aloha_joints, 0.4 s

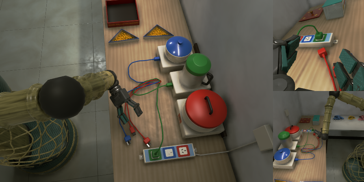R joints 114 16 29 106 -108 -96 18, 746 -308 140, 26 -89 -37, -81 1 -58, 80. Torso joints 695. Camera 661 -609 1092, 14 41 -90, 95 -32 1
[1.985, 0.278, 0.506, 1.844, -1.890, -1.672, 0.316, 0.72, 0.695]

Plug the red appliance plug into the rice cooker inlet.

[1.931, 0.185, 0.436, 1.871, -1.957, -1.625, -0.020, 0.72, 0.697]
